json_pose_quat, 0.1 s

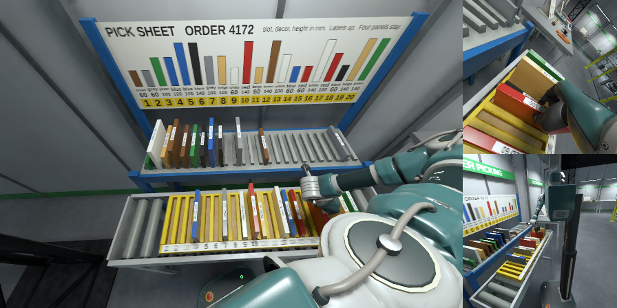R 191 -485 883, -1 -2 -100, -40 -91 2, 3, tips 15 35 124, 16 61 125, 6 45 63, -10 43 56, -22 42 51. Base. Head -26 52. Camera 118 -40 1577, 55 -27 -79, -44 -90 0
{"arm": {"position": [0.191, -0.485, 0.883], "rotation": [0.011, 0.979, -0.206, -0.005], "gripper": 0.003, "thumb": [0.015, 0.035, 0.124], "index": [0.016, 0.061, 0.125], "middle": [0.006, 0.045, 0.063], "ring": [-0.010, 0.043, 0.056], "little": [-0.022, 0.042, 0.051]}, "base": [0.000, 0.000, 0.000], "head": [-0.455, 0.909]}

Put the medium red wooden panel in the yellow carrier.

{"arm": {"position": [0.203, -0.490, 0.880], "gripper": 0.000, "thumb": [0.020, 0.071, 0.105], "index": [0.023, 0.025, 0.104], "ring": [-0.010, 0.043, 0.055], "little": [-0.021, 0.042, 0.051]}, "head": [-0.452, 0.907]}
